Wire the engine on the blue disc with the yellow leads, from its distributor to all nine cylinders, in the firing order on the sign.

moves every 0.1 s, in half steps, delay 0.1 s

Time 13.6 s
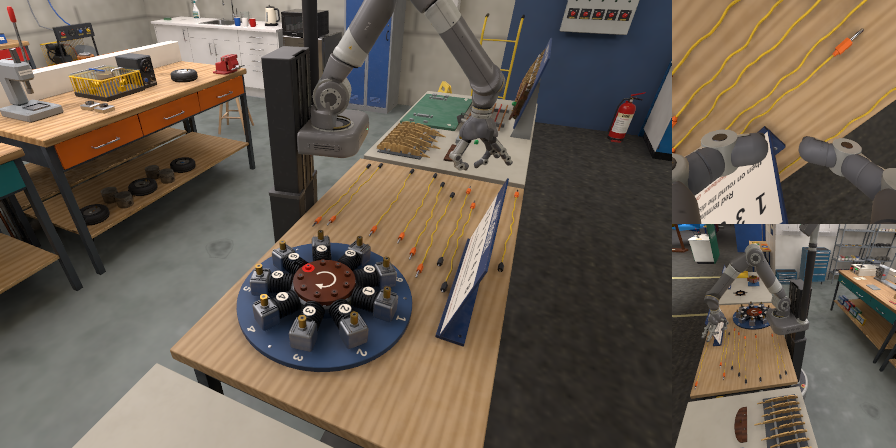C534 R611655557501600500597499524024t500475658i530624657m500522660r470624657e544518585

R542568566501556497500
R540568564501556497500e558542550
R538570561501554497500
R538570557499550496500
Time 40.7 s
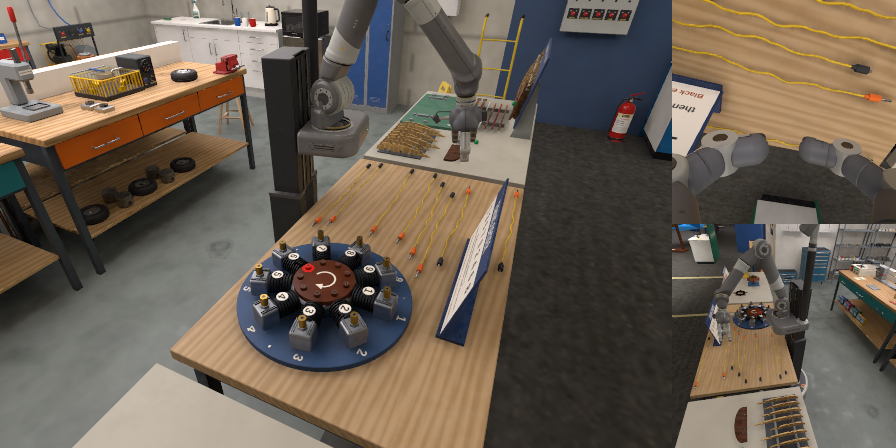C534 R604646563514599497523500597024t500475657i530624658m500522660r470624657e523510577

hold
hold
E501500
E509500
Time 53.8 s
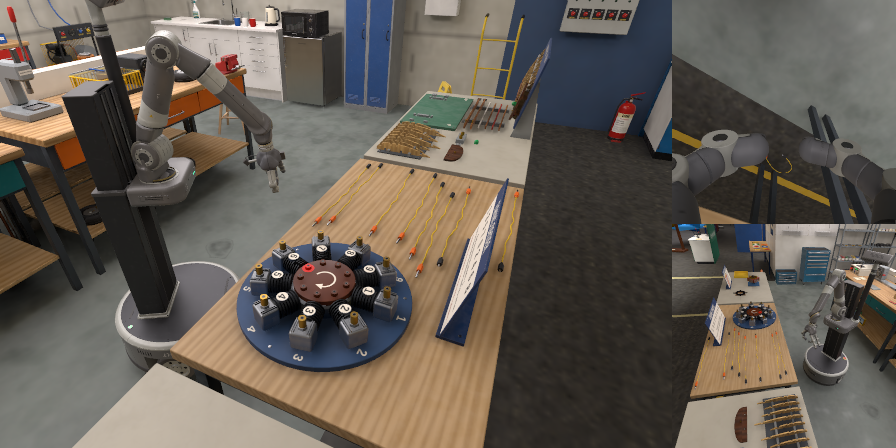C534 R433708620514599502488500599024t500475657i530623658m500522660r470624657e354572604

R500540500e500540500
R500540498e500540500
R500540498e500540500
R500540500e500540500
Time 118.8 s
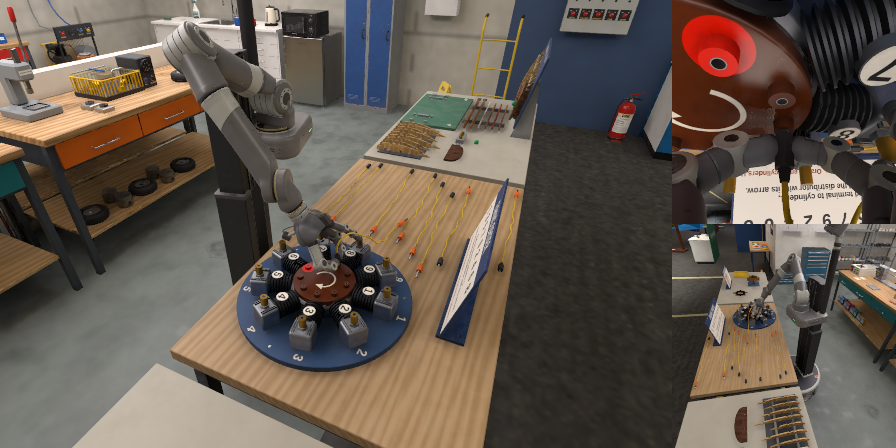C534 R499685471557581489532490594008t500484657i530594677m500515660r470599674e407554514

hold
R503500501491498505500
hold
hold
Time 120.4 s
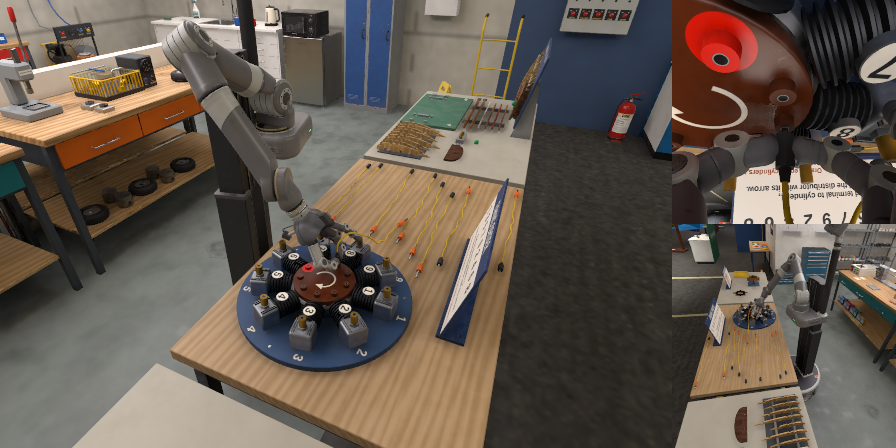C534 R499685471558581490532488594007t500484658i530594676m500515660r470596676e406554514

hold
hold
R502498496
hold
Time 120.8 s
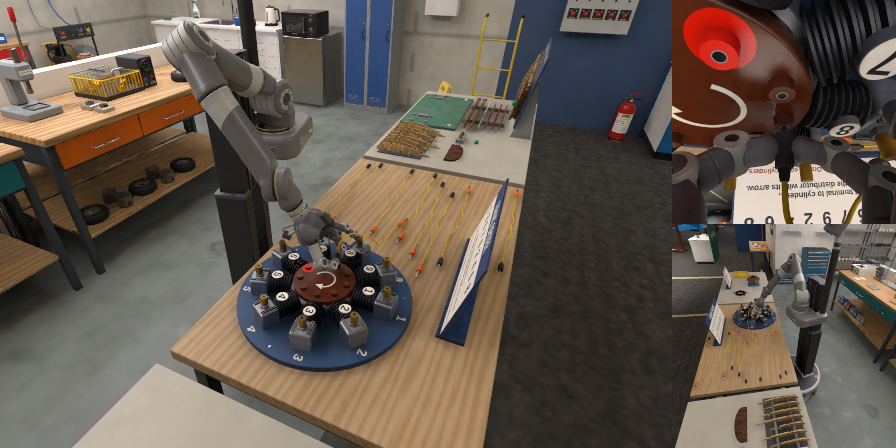C534 R500684471557581489532490594007t500484658i530594676m500515661r470595676e407553515

R500500496495500503500
R501496497494500506500
R502494499492496507500
R500494500491490505500
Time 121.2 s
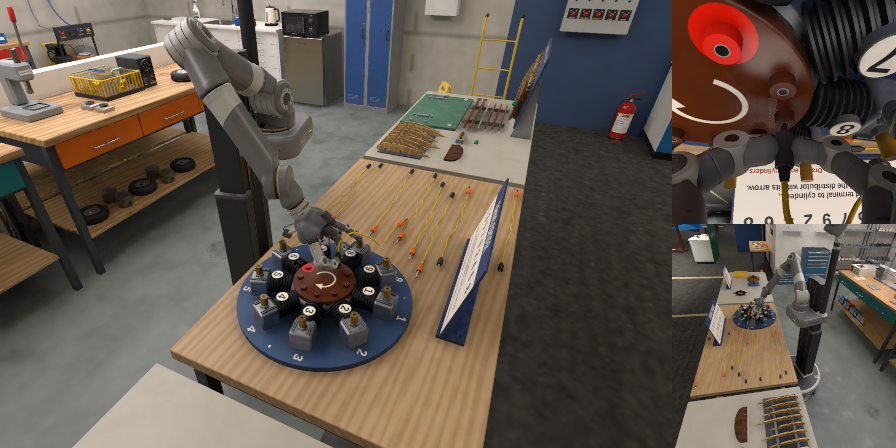C534 R500683471555582487531494595007t500484658i530594676m500515661r470595676e410550516

R499496503493482504500e496500500
R498498501495476503500
R498500501498474504500e483520494
R498502501499478503500
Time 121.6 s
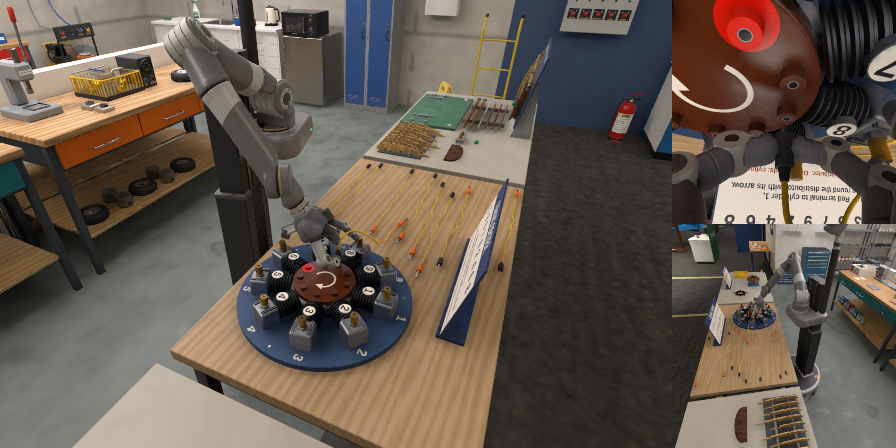C534 R500682471555583493516498599007t500484658i530594676m500515661r470594677e407552515

R499500498498484501500
hold
hold
hold
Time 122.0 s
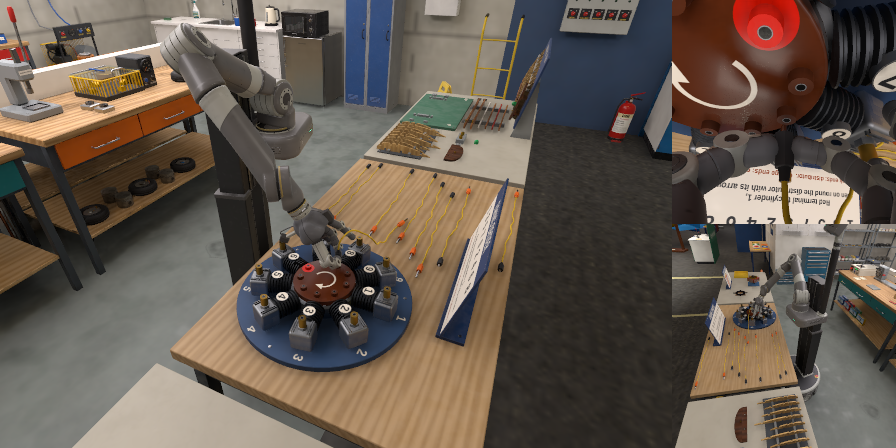C534 R500682471555583497508498600007t500484658i530594676m500515661r470594677e406554514

R498502501502500499500
R499506503503500498500
R499508503503500498500
R499510503503500498500
R499512503
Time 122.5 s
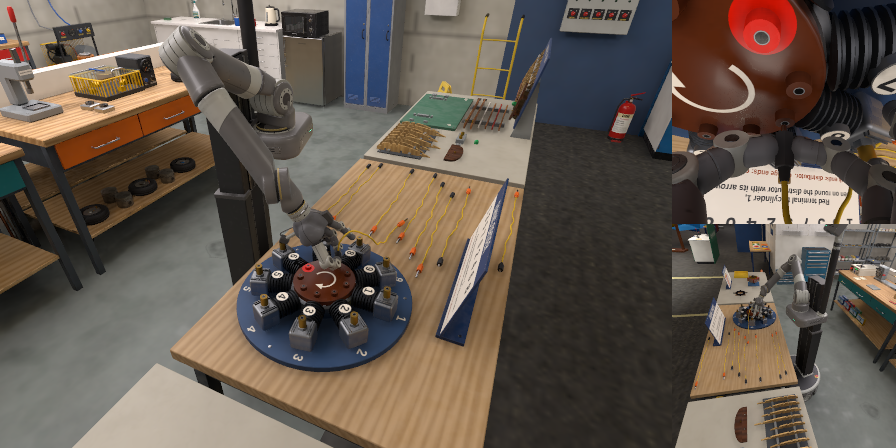C534 R500684471556583498508496600007t500484658i530594676m500515661r470594677e404557513

R498512501
R498514501
R498516501
R500518500
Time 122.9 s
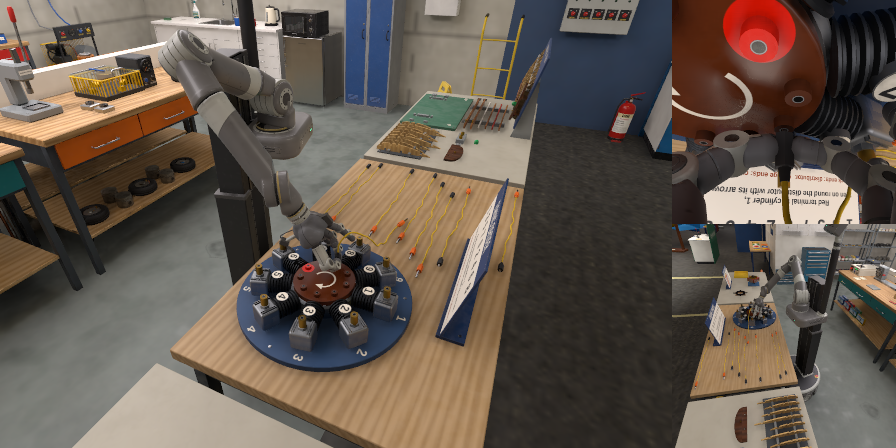C534 R500685472556583499508496600008t500484658i530594676m500515660r470594677e404558513

R500520500
R499520503
R499524503
R498530501
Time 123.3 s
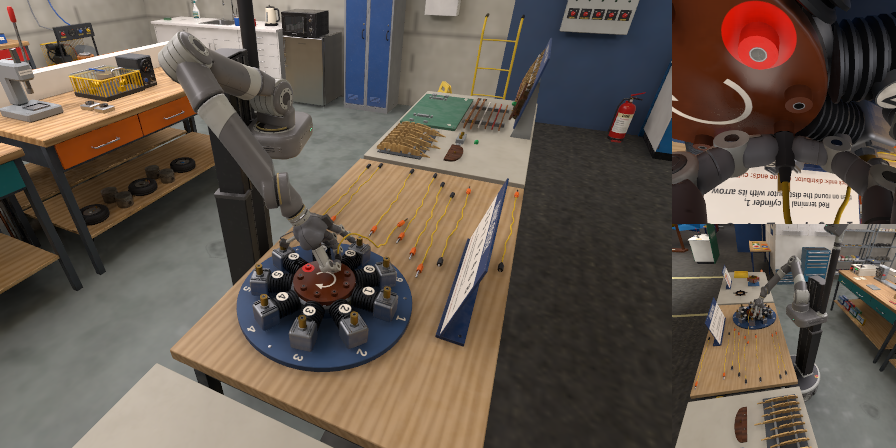C534 R500686471556583498508496600008t500484657i530594676m500515660r470594677e404558512

R500502500
hold
hold
hold
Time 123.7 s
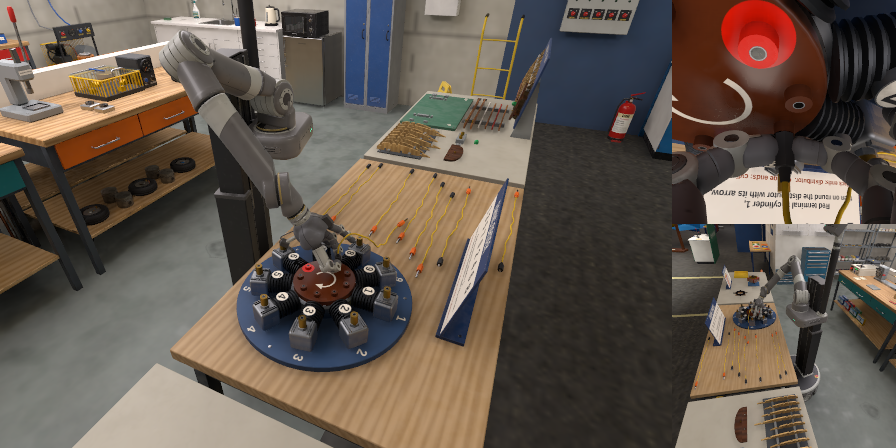C534 R500686472556583499508496600008t500484657i530594676m500515660r470594677e404558512

hold
hold
R500500500
hold
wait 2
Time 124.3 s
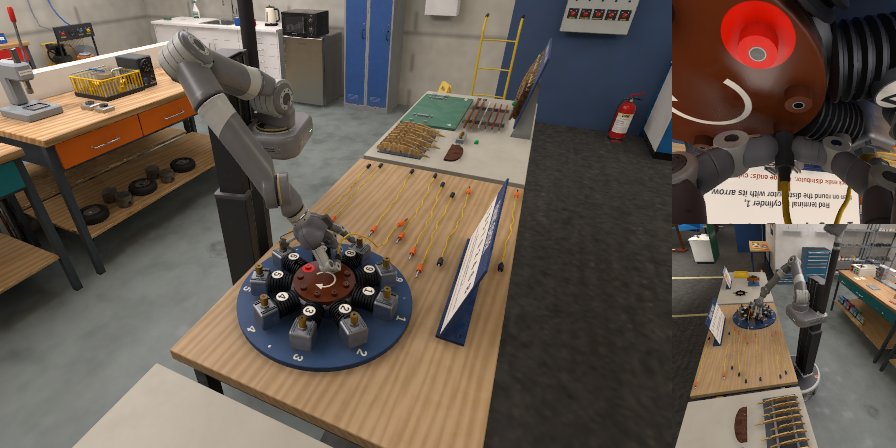C534 R500686472556583499508496600008t500484657i530594676m500514660r470594677e404558512

Rt500515491m500474484
Rt500503499m500494498
Rt500499500m500500501
Rt500497500m500502500
Rt500496499m500502499
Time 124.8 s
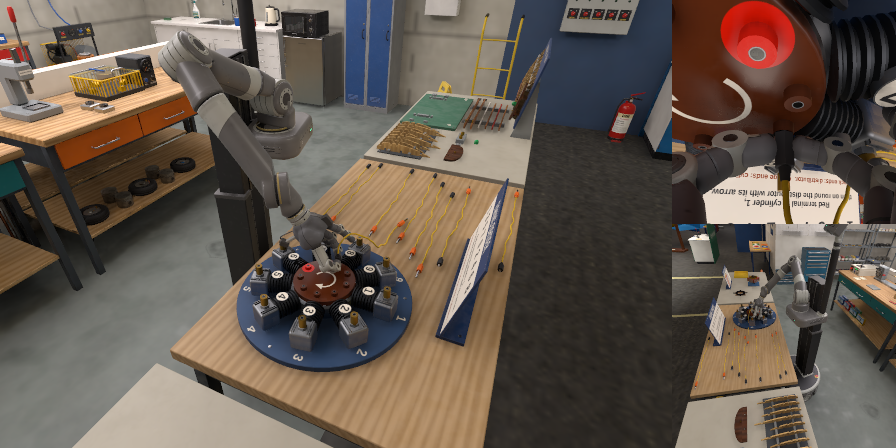C534 R499686472556583499508496600011t500482658i530594676m500517662r470594677e404558513

Rt500494500i500506497m500506499r500506497
Rt500493500i500516491m500507499r500517491
Rt500496500i500517491r500520489
Ri500516491m500502500r500519488
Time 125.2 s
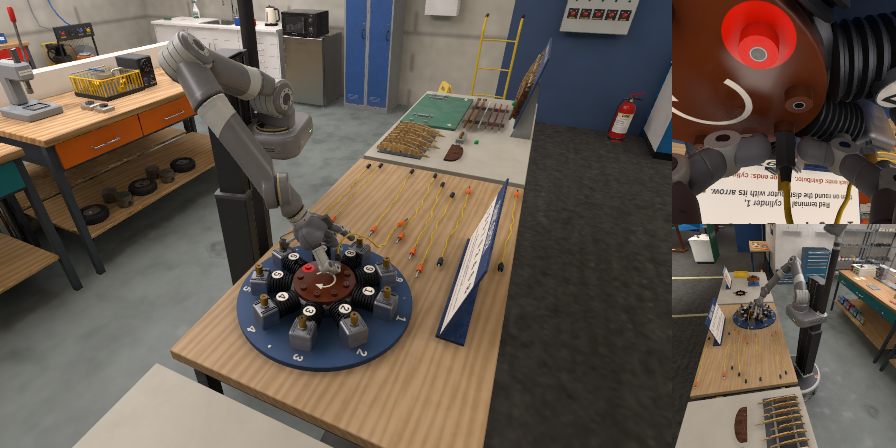C534 R500686471556583499508496600024t500476657i530606670m500523660r470608669e404558512

Ri500519486r500514490
R498496501i500513490m500499500r500510492
R491488501t500500501
R480474502499500503500r500503497
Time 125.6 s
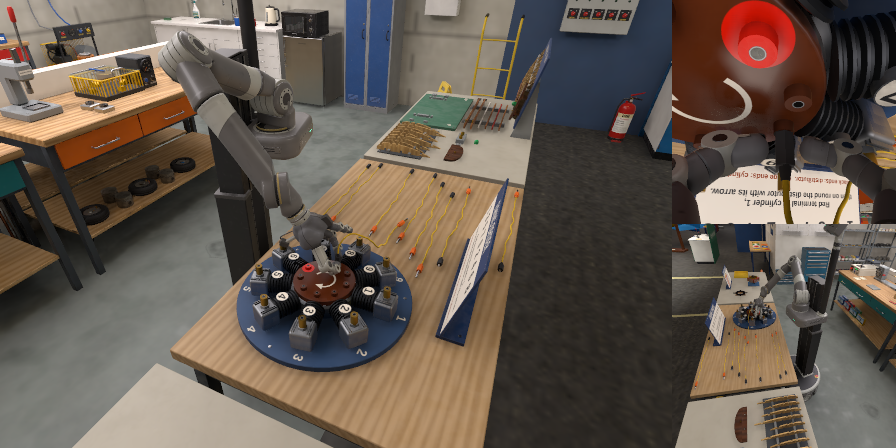C534 R499685471556583499508496600024t500475657i530624658m500523660r470623659e403558513

R468450505501500509500r500502498e514438536
R456430504503500517500e534408552
R450416506502500524500r500504497e546398564
R447408505503498526500e550402571
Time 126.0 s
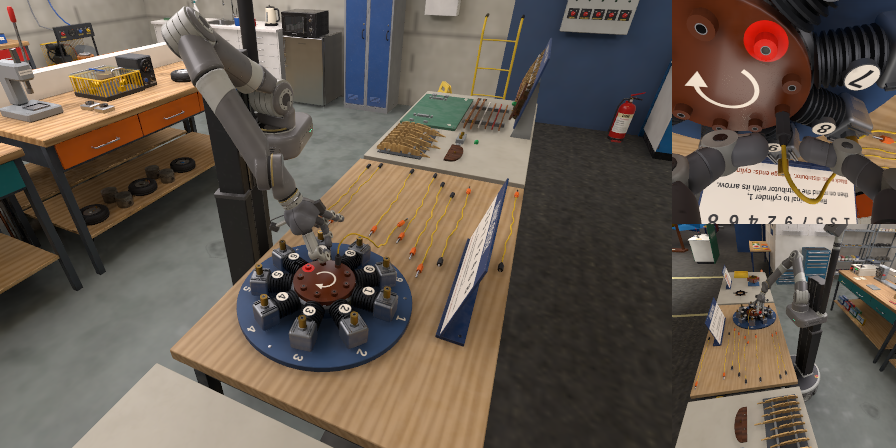C534 R490671472546589499509496599024t500475658i530624657m500523660r470623659e409540524

R454402504504498523500r500502498e549412573
R478414515504510519500
R524454546504534514500
R558492568503550512500
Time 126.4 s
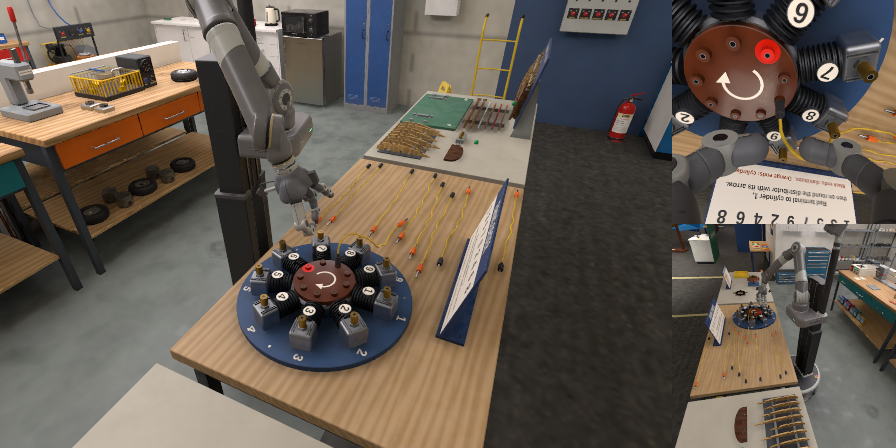C534 R485654477534594497521495598024t500475658i530624657m500523660r470625657e421523540

R563510565503550510500
R552516555504544507500
R545520550504542507500
R545520550504542507500e561490518
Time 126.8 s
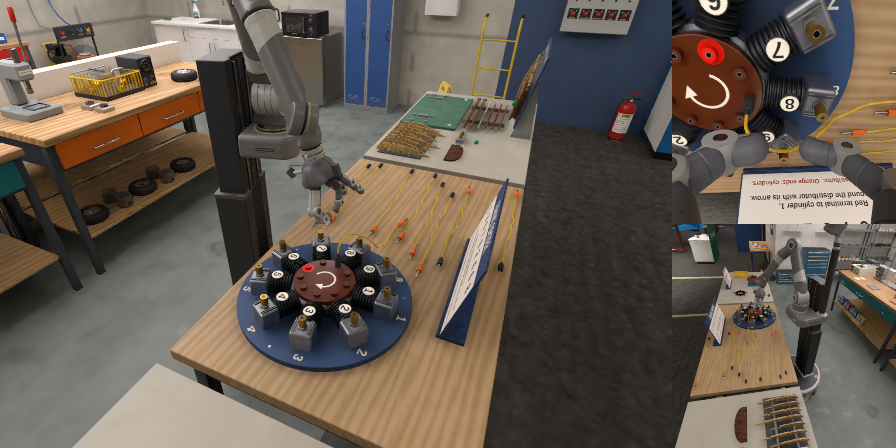C534 R497658490525596489555496584024t500475658i530624657m500523660r470625657e440516548

R548518551503540505500e554494513
R545520550505538504500e556496514
R545520550505540504500e558500513
R547520549505540504500e554502510
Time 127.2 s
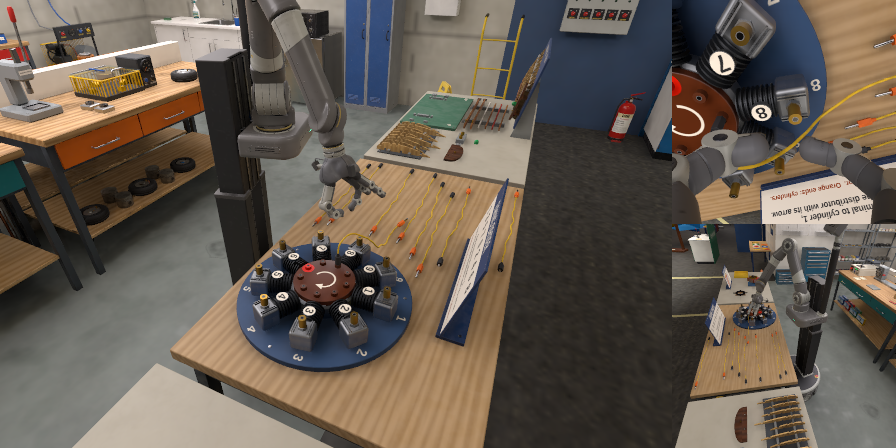C534 R507662501517597485577496563024t500475658i530624657m500523660r470625657e452515551

R547520549506542503500e555504508
R549522553506544503500e555508503
R551522556506546503500e556512505
R555524560508548502500e563514510
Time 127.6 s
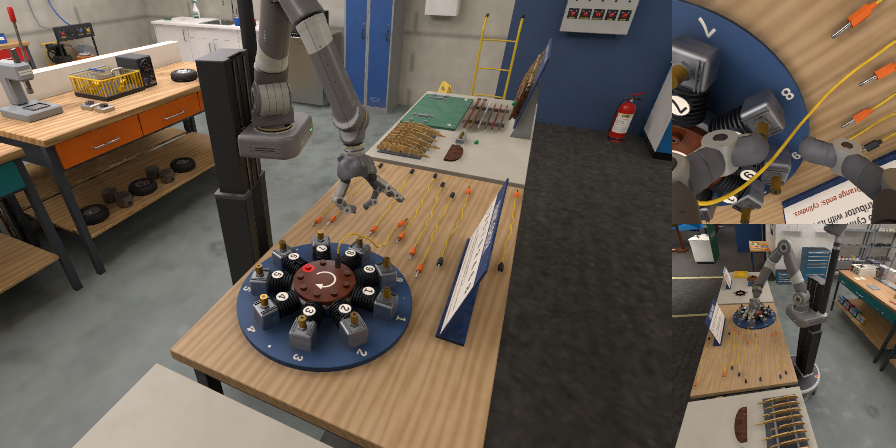C534 R518667513509599486594496534024t500475658i530624657m500523660r470625657e465517552

R561528566510554501500
R567530572510558501500
R569530576510562501500
R570532577511562498500
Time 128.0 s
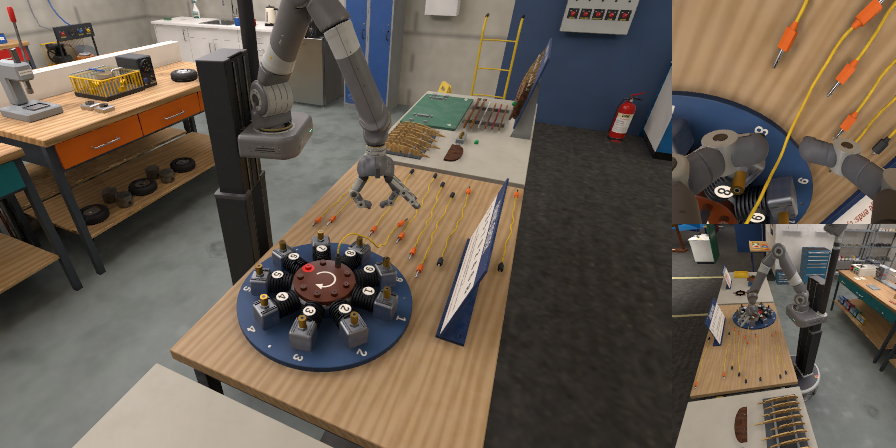C534 R532674528503599490599496490024t500475658i530624657m500523660r470625657e481521556

R569536576510560497500
R567540568510556497500
R563548561509550495500
R556552549507542496500
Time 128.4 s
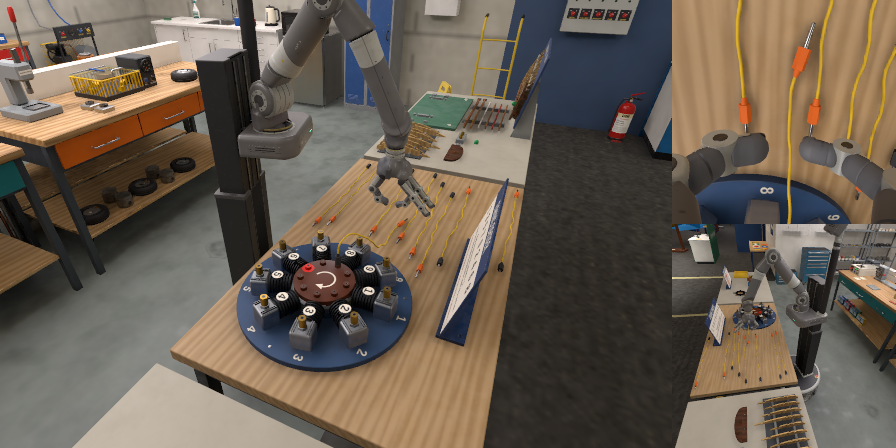C534 R547683544502600496586497449024t500475658i530624657m500523660r470625657e497529560

R539552528504526495500
R526542513502512496500
R510522501
hold
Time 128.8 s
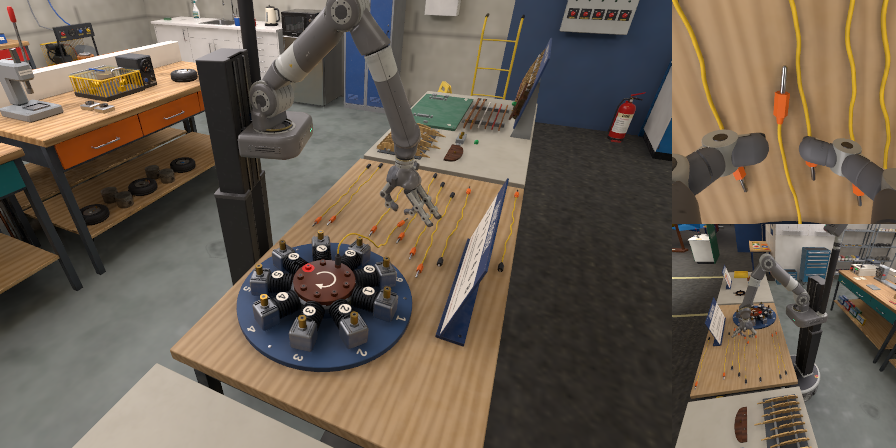C534 R554692548502600498578497438024t500475658i530624657m500523660r470625657e505536560

hold
R498500501
R501500502500502500500
R501500502500506500500
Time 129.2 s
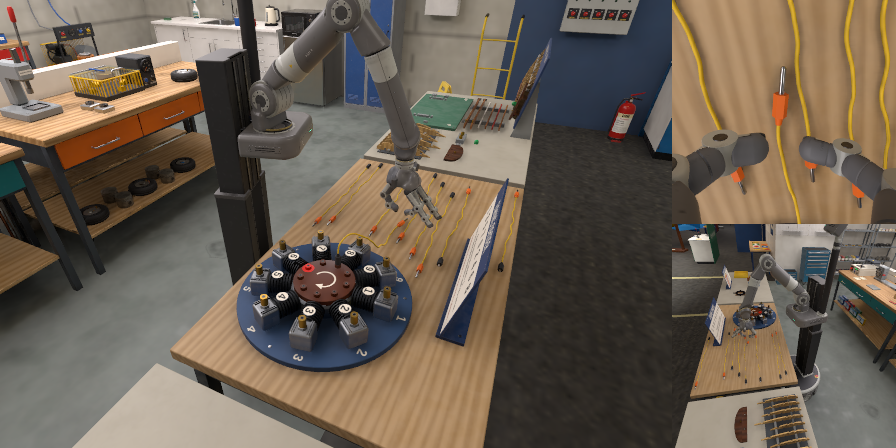C534 R553692548503600498578497437024t500475658i530624657m500523660r470625657e505536560

R501500502500508500500
R501500502500506500500
hold
hold
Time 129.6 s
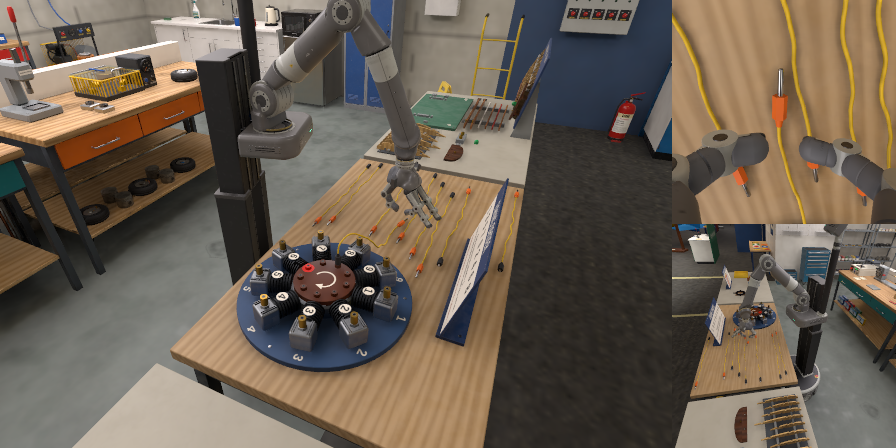C534 R554692548503600498575497434024t500475658i530624657m500523660r470625657e506536561

R502514503
R505532509
R509548511500498500500
R510554513
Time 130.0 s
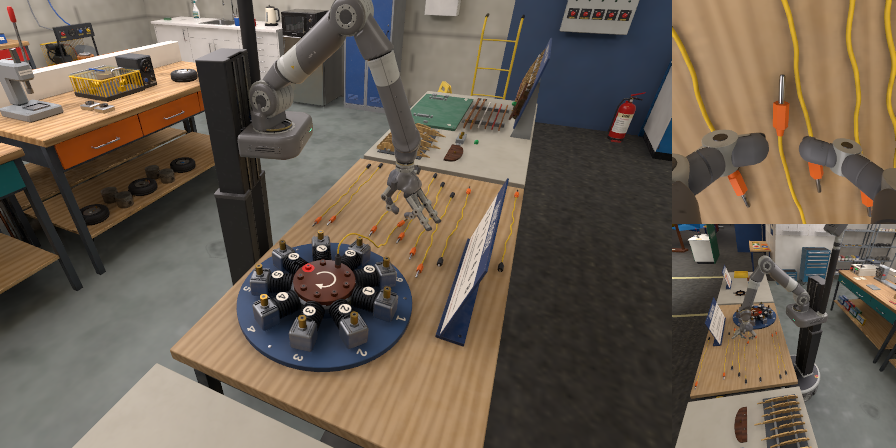C534 R555698550502600498576497435024t500475658i530624657m500523660r470625657e510540561

R502542511
R496526509
R489512513499500498500
R479504516
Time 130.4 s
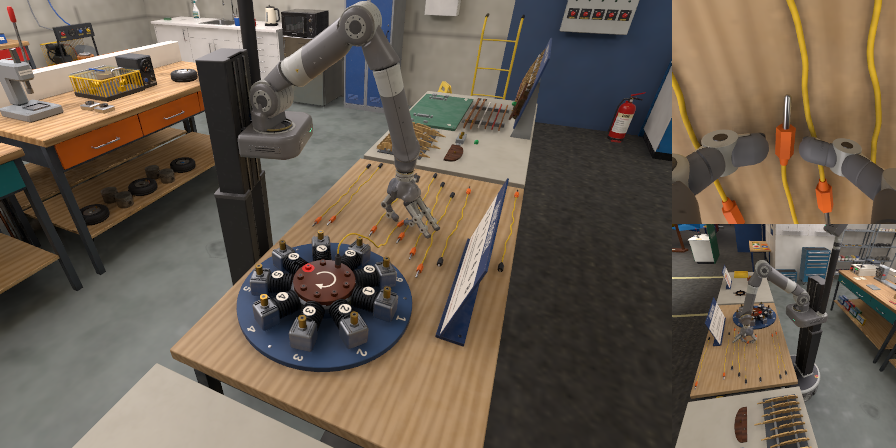C534 R554705552503600498576497435024t500475658i530624657m500523660r470625657e514545562

R476500518
R479500516
R491506508
R502510499
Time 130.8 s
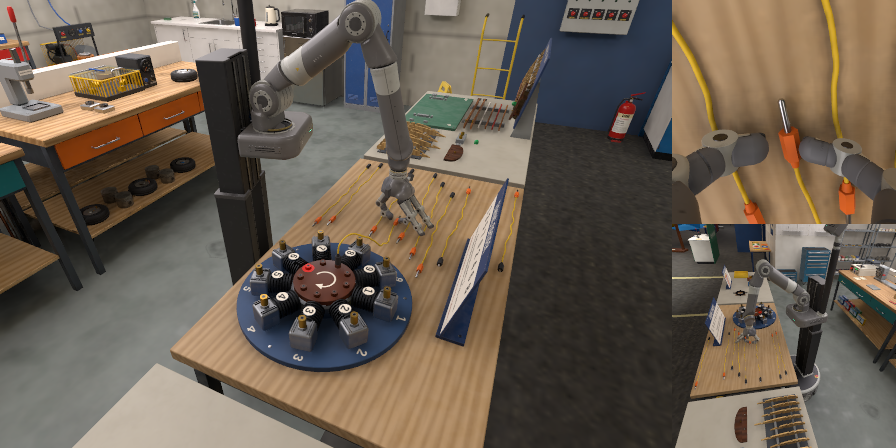C534 R550705556503600498576496435024t500475658i530624657m500523660r470625657e514544564

hold
hold
R500500500
Rt500505500m500495500
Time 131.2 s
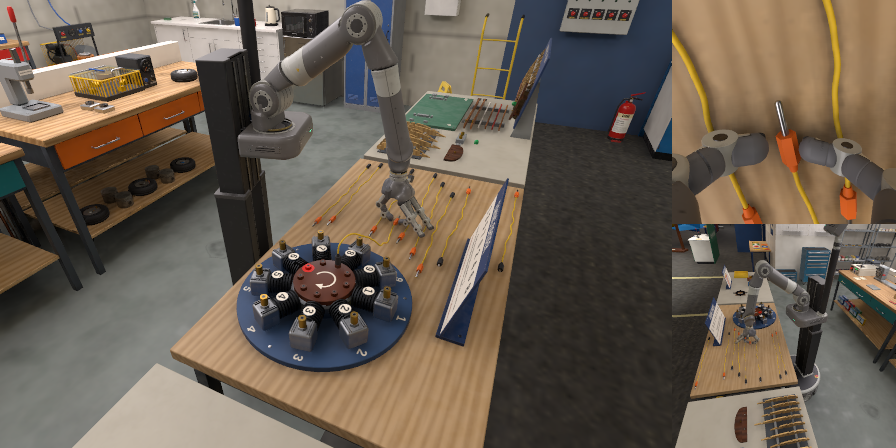C534 R551706555503600498576496435024t500475658i530624657m500523660r470625657e515545564

hold
Rm500495500
Rt500504500m500495500
Rt500503500m500495500
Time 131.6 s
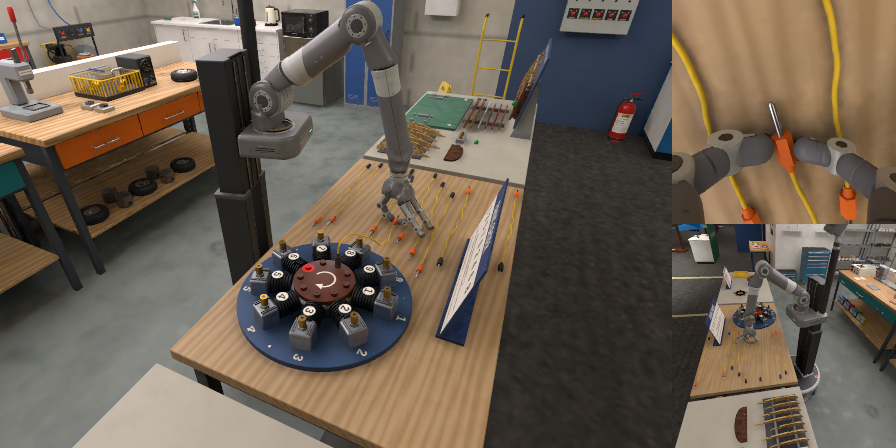C534 R551706555503600498576496435014t500480658i530624657m500517660r470625657e515545564

Rt500499499m500499499
Rt500500498i500499501m500496497r500498502
Rt500501498i500496503m500495497r500494505
Rt500503498i500495504r500493506
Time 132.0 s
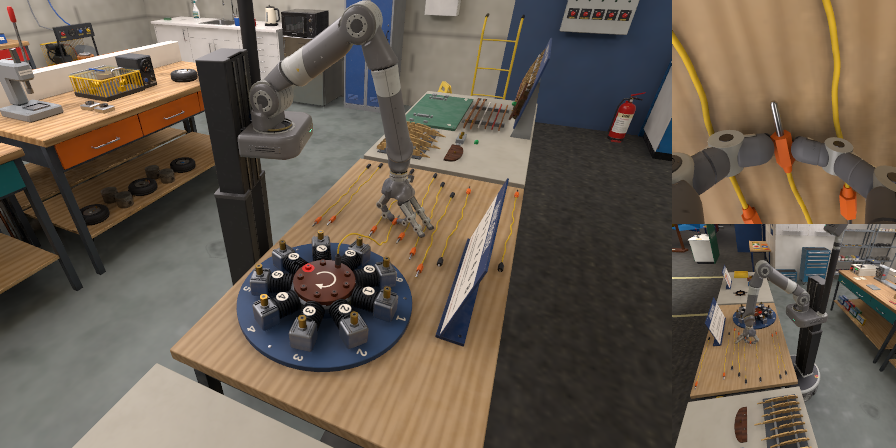C534 R551706555503600498576496435012t500480657i530623659m500515659r470623659e515545564

Rt500503499i500495504r500494505
Ri500493505r500494505
Ri500493505m500496499r500495504
Ri500494505r500496503
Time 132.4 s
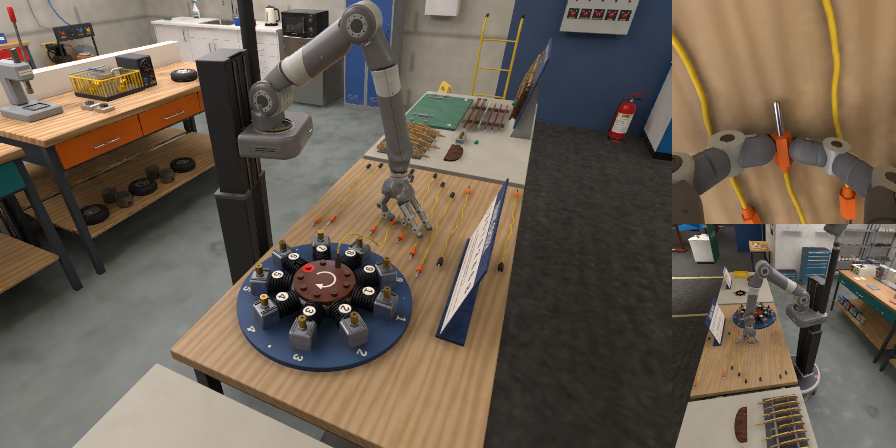C534 R551706555503600498576496435010t500481657i530615665m500514659r470617663e515545564

Ri500496503r500498502
R498498501t500503499r500498502
R498494501i500499500
R496472493i500499500r500499500
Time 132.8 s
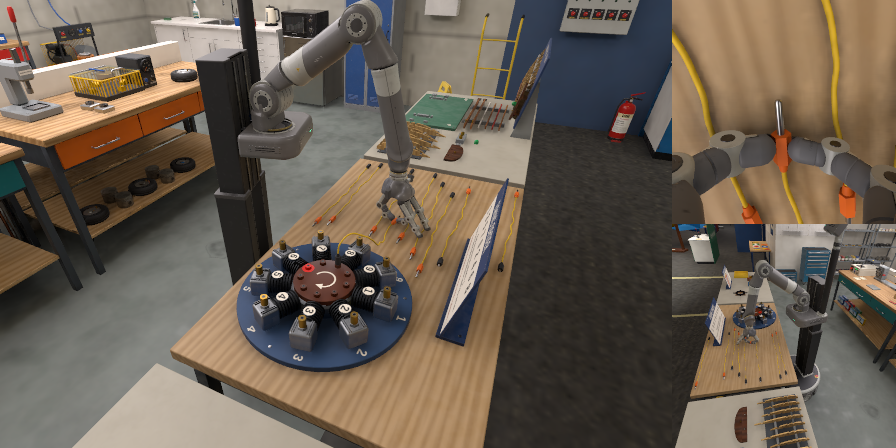C534 R551706555503600498576496435008t500482657i530611668m500513659r470616665e515544564

R488438479t500503499i500498501m500495498
R474418467500506500500t500504499i500496502r500501499
R462416455500514500500i500495503m500494497r500502499
R452428449501526502500t500505498i500494504m500493496r500502499e427446482
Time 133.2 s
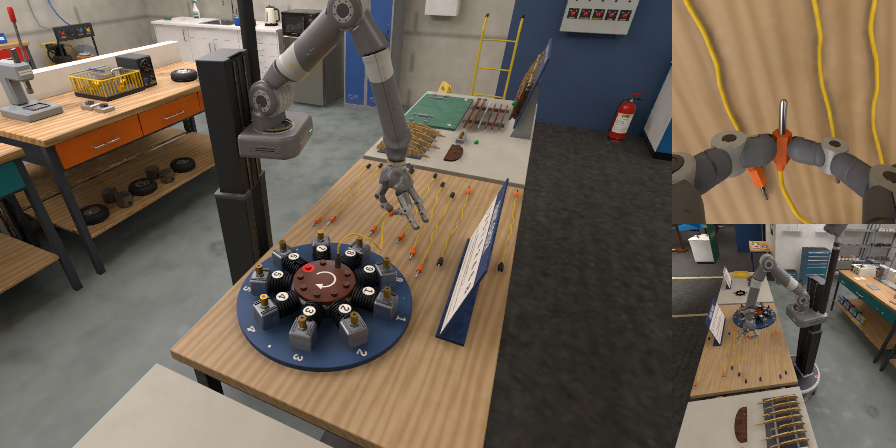C534 R545690548504600497572495431008t500482657i530608669m500513660r470611668e502532562

R441440442501538502500i500494504m500491496r500500499
R432450438501546502500t500506497i500493504r500498501
R428456435501552502500i500493503m500490495r500498502
R428460435501554502500
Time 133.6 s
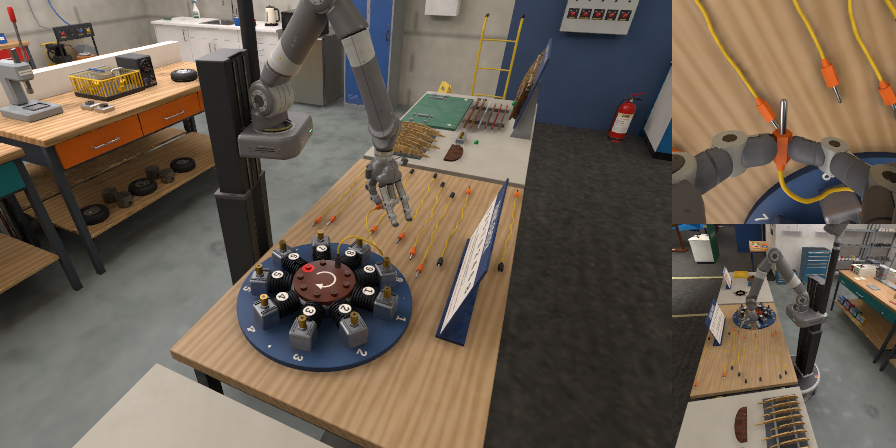C534 R531678535502600497545496411007t500482658i530600674m500513660r470607671e487523560

R426462436501554502500i500496502r500501499
R425464434501556502500i500497502r500499501
R425466434501556502500r500496502
R425470434500556500500
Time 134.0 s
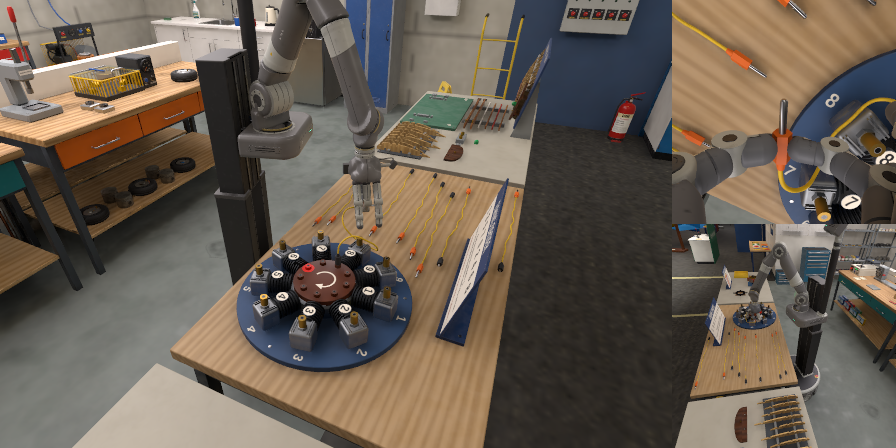C534 R514670520501600498504498400007t500482658i530595676m500513660r470607671e476517560

R424472433500556500500
R423476434501558502500r500496502
R422480432501558502500r500495502
R423484431500558500500
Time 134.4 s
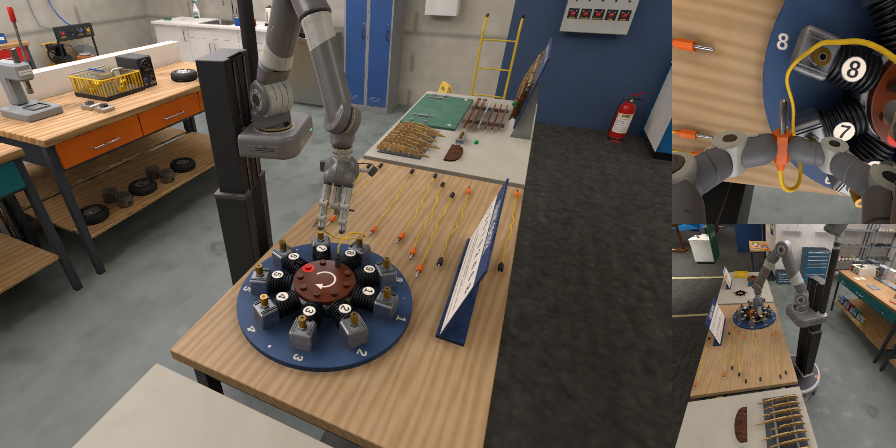C534 R497664506500600498460499408007t500482658i530595676m500513660r470601673e469516558

R422488432500558500500r500496502
R420492433501558502500r500495502
R421496430501558502500
R421502430500560500500e489514460
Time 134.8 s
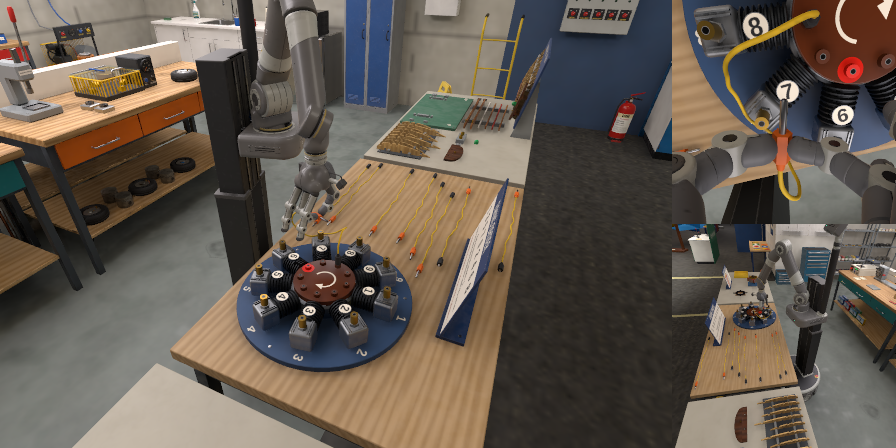C534 R480662490500600500424499435007t500482658i530595676m500513660r470595676e467517552

R419506431498560501500
R420510433498558501500
R422512432500558500500
R422514432500558500500
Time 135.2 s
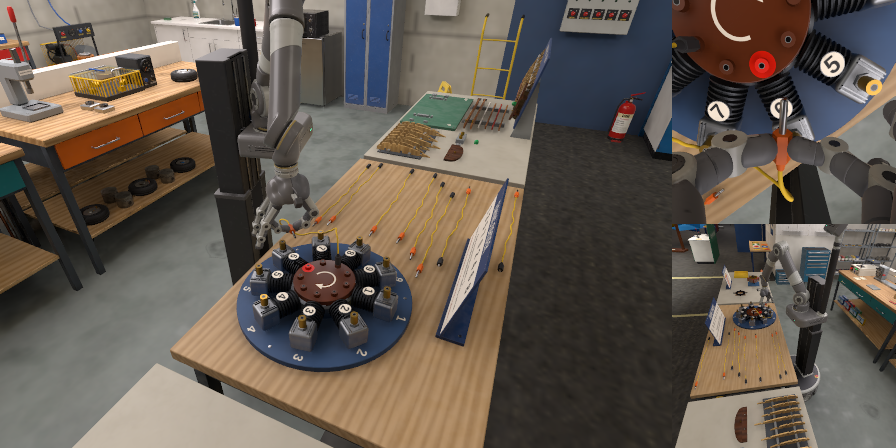C534 R462664475500600500403500477007t500482658i530595676m500513660r470595676e465522542

R423518434500558500500
R427526438498554501500
R435536443497550499500
R449544455497538499500
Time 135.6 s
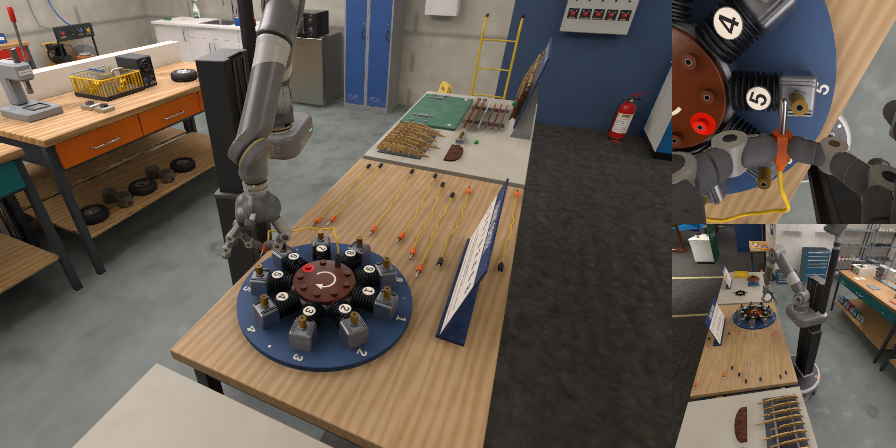C534 R446670461500600501402500519007t500482658i530595676m500513660r470595676e465531528

R468548472498522501500
R487538489498510501500
hold
hold
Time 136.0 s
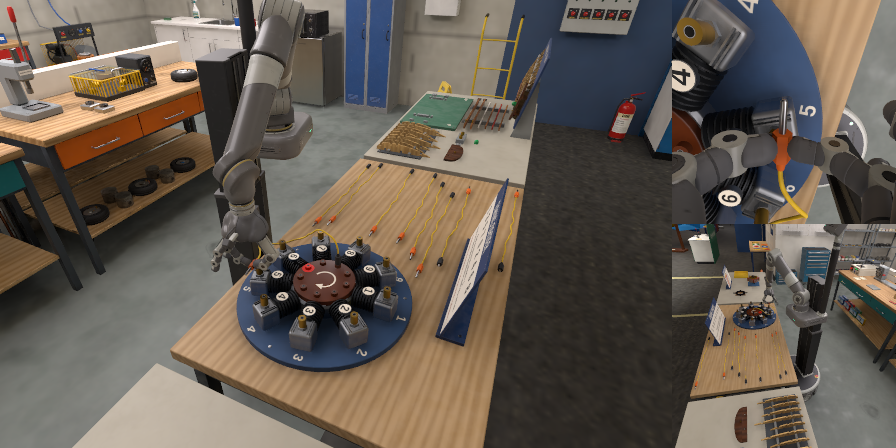C534 R441678457500600500405500530007t500482658i530595676m500513660r470595676e464537522

hold
R500500500
R500504500
R501508502
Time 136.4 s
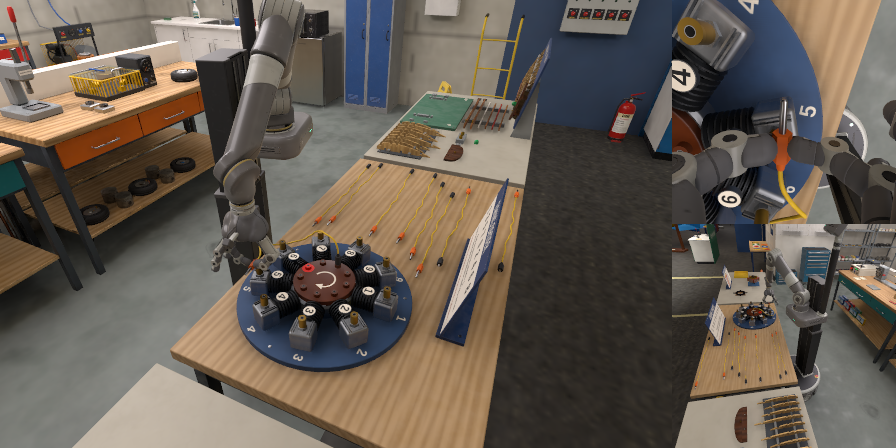C534 R441678457500600500404500529007t500482658i530595676m500513660r470595676e464537522

R501510502
R501514502501502502500
R500516500
R500516500
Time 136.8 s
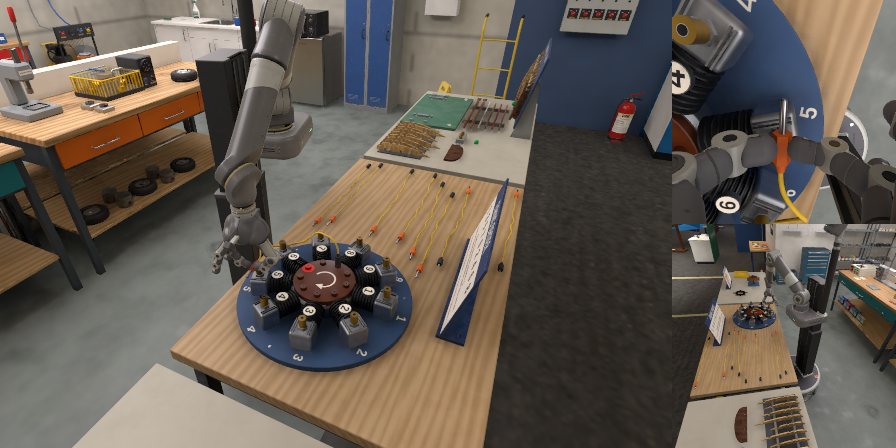C534 R441680457500600500405500530007t500483657i530595676m500513660r470595676e465539521

R501518502e492506493
R502520503e493508492
R503520505
R505516504
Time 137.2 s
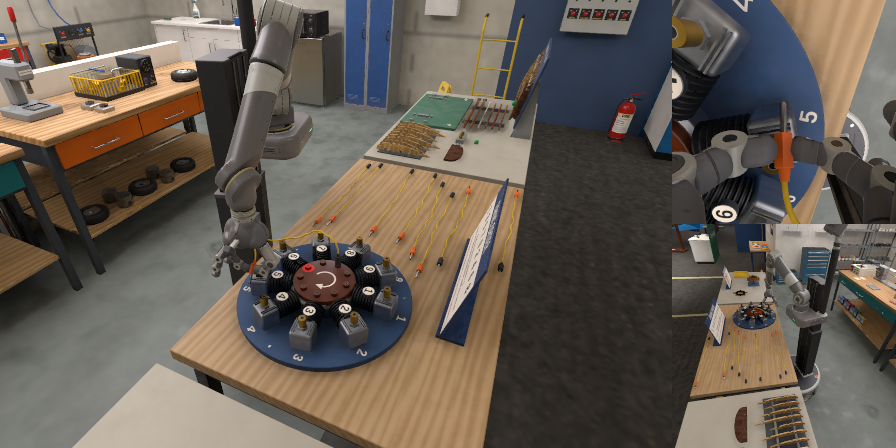C534 R441684457500600500405500530009t500483657i530595676m500515660r470595676e464541519

R505510504
hold
hold
hold
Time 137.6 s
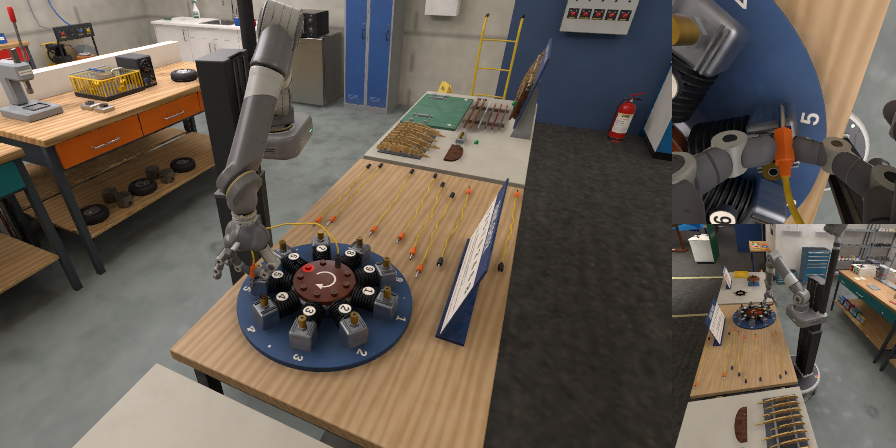C534 R441685457500600500405500530009t500482657i530595676m500515660r470595676e464541519

Rt500511495i500505498m500479487r500505498
Rt500519489i500506497m500468476r500506497
R501500502t500523485i500503498m500462469r500503499
R501496497t500523485i500499500r500499500
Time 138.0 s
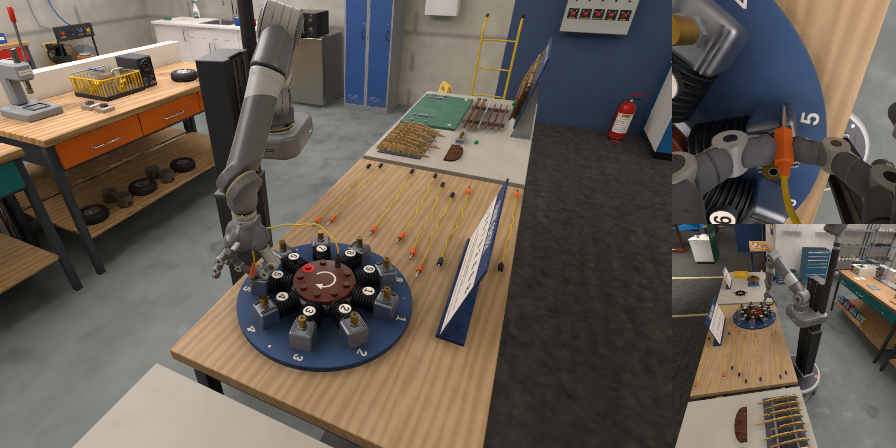C534 R441685457500600500405500530008t500483657i530599674m500514659r470599674e464541519

R500490493502500499500i500497501r500497502
R503474494510500497500i500497501r500497502
R503460498519500496500i500497501r500498501
R508452502525500495500
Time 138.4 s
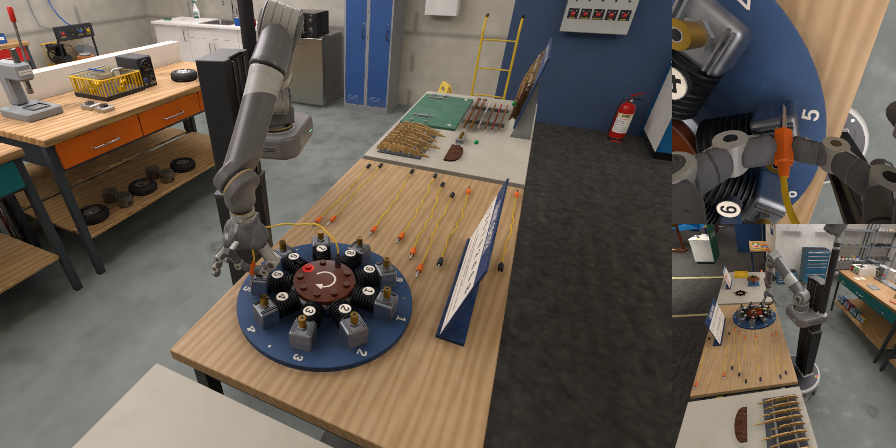C534 R442680457502600507405499530008t500483657i530596675m500514660r470596676e464541518

R511452507530500492500
R510460513538500490500e465524472
R507470517546500487500e446540455
R505484516544502488500e453554451
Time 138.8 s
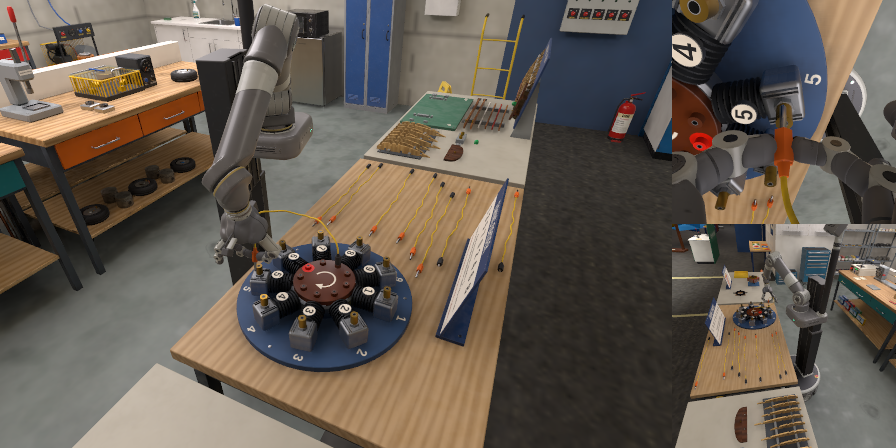C534 R444670460508594534405497530008t500483657i530595676m500514660r470595676e458546513

R504498514538502490500e470558455
R506502510522500494500e484540472
R502500503508500498500
hold
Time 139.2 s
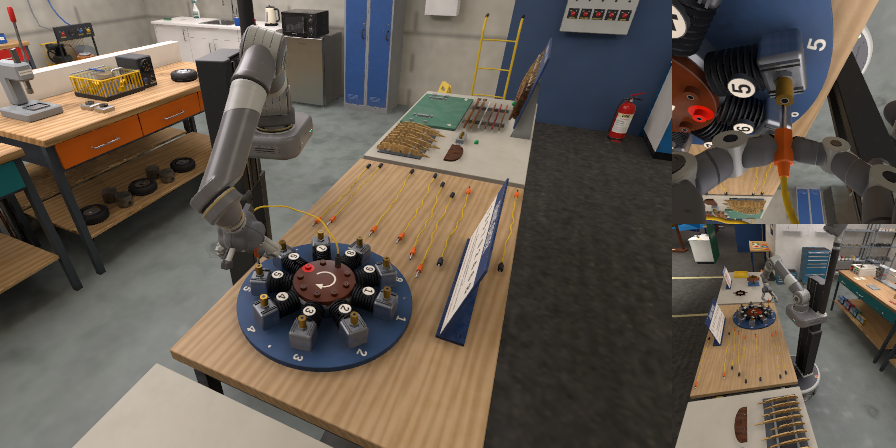C534 R445670462512586550405496530008t500483657i530595676m500514660r470595676e454554507

hold
R500502500
R500506500
R498508501
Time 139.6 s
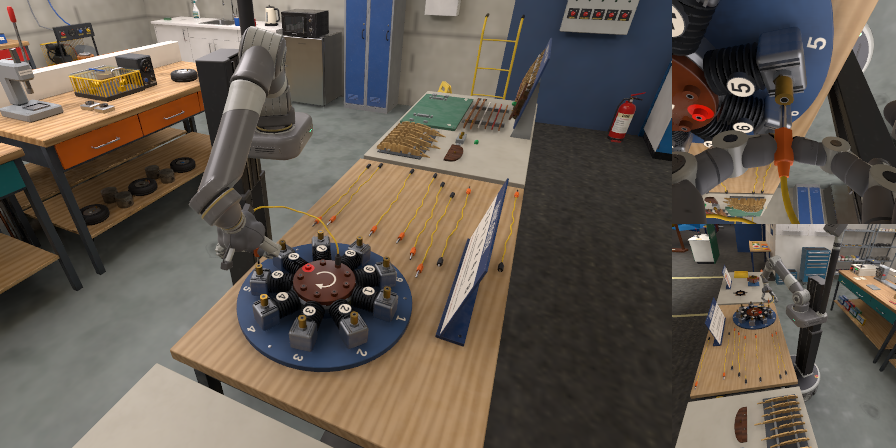C534 R445670462512586550405496530008t500483657i530595676m500514660r470595676e454554507

R499510503
R499512503
R500512500500498500500
R500510500
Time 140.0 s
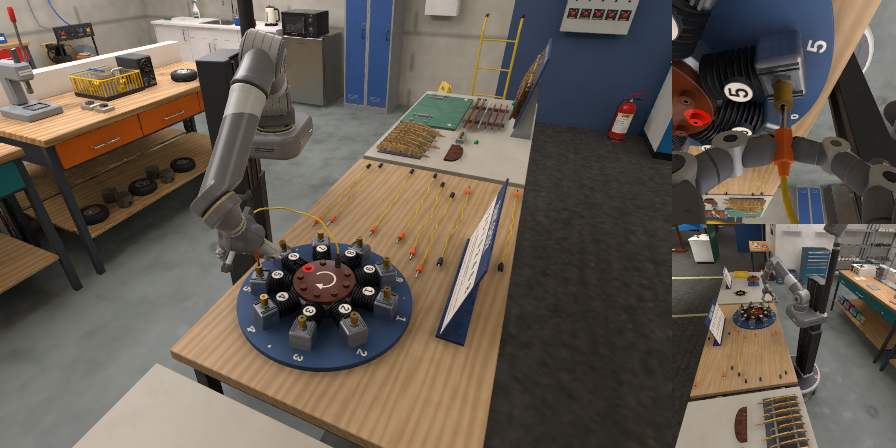C534 R445673462512586550405496530008t500483657i530595676m500514660r470595676e454556506

R501512502
R501512502
R500510500
R500512500
